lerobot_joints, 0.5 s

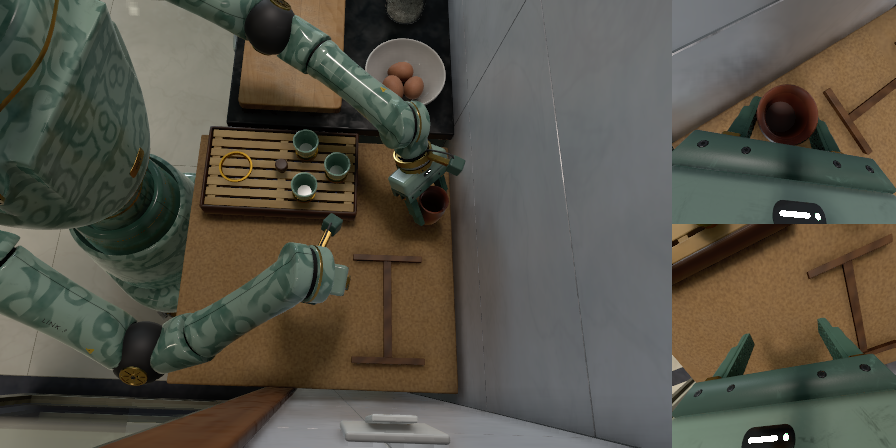R joints 59 20 -36 91 107 -141 5, 552 -144 97, 5 19 -98, 100 2 5, 90. L joints 76 4 -58 40 73 -62 10, 741 51 56, 48 -33 -81, -57 -82 0, 61. Torso joints 266. Base. Camera 585 -301 914, -2 31 -95, 98 22 4
{"right_j1.pos": 58.8, "right_j2.pos": 20.1, "right_j3.pos": -36.0, "right_j4.pos": 90.8, "right_j5.pos": 106.8, "right_j6.pos": -141.0, "right_j7.pos": 5.2, "right_grip.pos": 81, "left_j1.pos": 76.5, "left_j2.pos": 4.2, "left_j3.pos": -58.2, "left_j4.pos": 39.8, "left_j5.pos": 73.0, "left_j6.pos": -62.4, "left_j7.pos": 10.2, "left_grip.pos": 55, "t1.pos": 266.4, "forward.pos": 0.0, "left.pos": 0.0, "turn_left.pos": 0.0}

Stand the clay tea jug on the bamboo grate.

{"right_j1.pos": 59.0, "right_j2.pos": 20.3, "right_j3.pos": -36.1, "right_j4.pos": 91.0, "right_j5.pos": 107.2, "right_j6.pos": -141.1, "right_j7.pos": 5.6, "right_grip.pos": 81, "left_j1.pos": 77.3, "left_j2.pos": 15.6, "left_j3.pos": -56.3, "left_j4.pos": 65.1, "left_j5.pos": 87.0, "left_j6.pos": -79.9, "left_j7.pos": 11.7, "left_grip.pos": 48, "t1.pos": 265.2, "forward.pos": 0.0, "left.pos": 0.1, "turn_left.pos": 0.0}
